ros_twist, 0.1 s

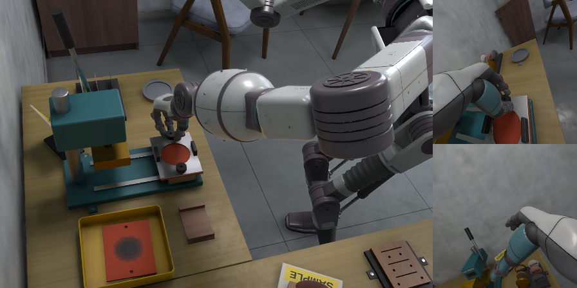R 716 -92 431, 22 89 -40, 96 -12 25, 119, tips 21 -14 152, 30 130 154, 6 130 155. L 654 189 85, -1 0 -100, -66 75 1, 19, tips 28 -38 153, 34 -77 155, 8 -77 154. Camera 621 1085 1017, -7 -68 -73, -100 1 9

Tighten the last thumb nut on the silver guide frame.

right_twist: {linear: {x: 0.003, y: 0.001, z: 0.000}, angular: {x: 0.00, y: 0.00, z: 0.00}}
right_gripper: {position: 0.119}
right_thumb: {thumb_x: 0.000, thumb_y: 0.000, thumb_z: 0.000}
right_index: {index_x: 0.000, index_y: 0.000, index_z: 0.000}
right_middle: {middle_x: 0.000, middle_y: 0.000, middle_z: 0.000}
left_twist: {linear: {x: -0.002, y: 0.000, z: 0.005}, angular: {x: 0.00, y: 0.00, z: 0.00}}
left_gripper: {position: 0.020}
left_thumb: {thumb_x: 0.000, thumb_y: 0.000, thumb_z: 0.000}
left_index: {index_x: 0.000, index_y: 0.000, index_z: 0.000}
left_middle: {middle_x: 0.000, middle_y: 0.000, middle_z: 0.000}
